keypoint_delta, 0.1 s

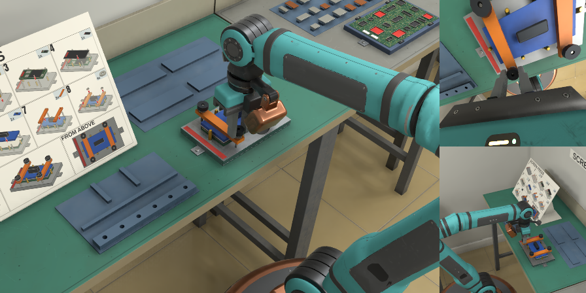R 99 918 1041, 0 100 0, 83 0 57, 23. Camera 984, 4 68 73, 100 -6 0

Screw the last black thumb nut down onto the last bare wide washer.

R500503500505500503496500496
